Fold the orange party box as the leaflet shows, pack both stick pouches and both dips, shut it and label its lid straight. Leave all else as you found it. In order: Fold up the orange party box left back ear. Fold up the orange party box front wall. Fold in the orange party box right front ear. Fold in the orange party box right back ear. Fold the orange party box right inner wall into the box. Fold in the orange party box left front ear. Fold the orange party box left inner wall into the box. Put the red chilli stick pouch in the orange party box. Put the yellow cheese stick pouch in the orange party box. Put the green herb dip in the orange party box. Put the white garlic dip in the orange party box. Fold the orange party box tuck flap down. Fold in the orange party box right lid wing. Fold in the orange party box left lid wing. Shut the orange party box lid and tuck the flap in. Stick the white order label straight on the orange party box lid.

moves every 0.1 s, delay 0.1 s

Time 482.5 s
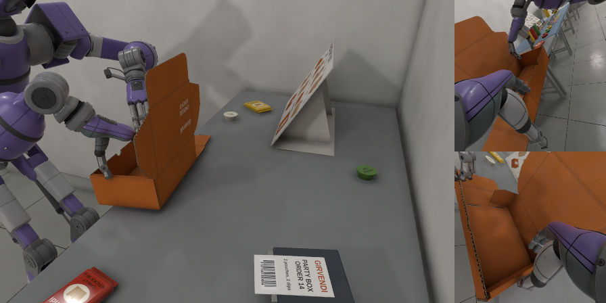C529 R444601411509599490594495535061t514508624i521585625m504584625r488585622e357592392 L433608483507598483469519593095t515509624i521399626m504397625r487397622e415576588

R506504506506517506500 Li500497499
R506508507506517506500t503502500 Lm501501501
R505521505504513504500
R503536503502507502500t508505501i500498500m500499500 Li500498499
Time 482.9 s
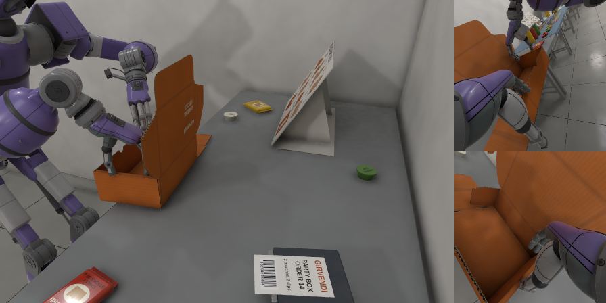C529 R446602413500600497599501514063t507506624i521585625m504584625r489586622e360592395 L433608483507598483469519593096t515509624i521399626m503397625r487397622e415576588

R500550501t511512502i500494500m500497500 Li500499500
R500559500502502501500t515520502i500491500m500496500 Lm502503501
R500547501t517529500i500488499m500494499
R500542503t519525501i500493499m499496499 Lm503503500
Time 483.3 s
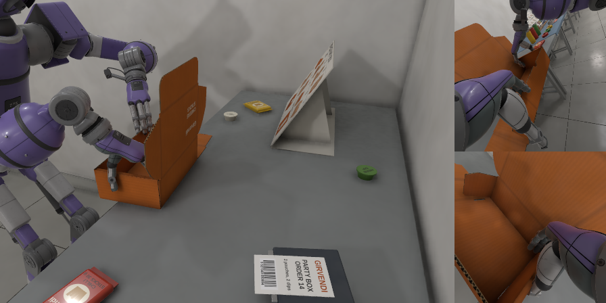C529 R447613413498600499599502510061t496505621i521580625m505582625r492590621e358596397 L433607483508598483469519593096t515508624i521399626m503397626r487397622e415576588

R503501500500500500500t518517502i500499500m499499500 L503501500500500500500
R502498499t517511503i500503501r495493501 L502501499
Lm505503500
hold
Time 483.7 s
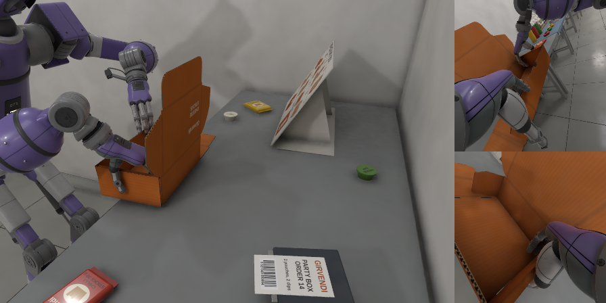C529 R447615413500600499599500516046t505517622i521575625m505579625r492591621e357597397 L434608483508598483468519593096t515508624i521398625m502397625r487397622e415576588

hold
Rt510507501i500501500m499501500 L496516512497505501500m505504500
Rt510503501i500503500m499502500 L496528522494507501500m505504500
Rt510501501i500505500m499503500 L505523516496506501500m506508501
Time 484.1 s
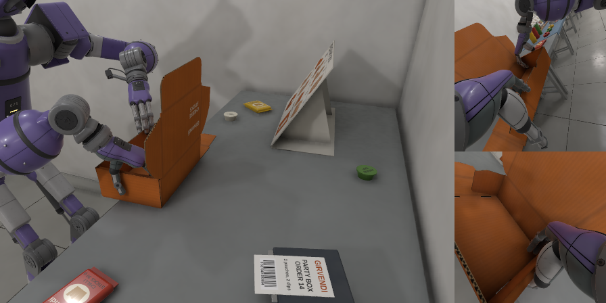C529 R447615413501600499599500516047t505516623i521576626m505579625r492591621e357597397 L434609485508598481469520593096t515508624i521398625m502394624r487397622e413575590

R502501497t509500502i500505500 L517510502499503501500m506515503
Rt509500502m499503501 L524503491m505517503
Rt508500501i500503500 L525501488501500500500m503514502
Rt506500501m500502500 L525499487501499500500m502511501
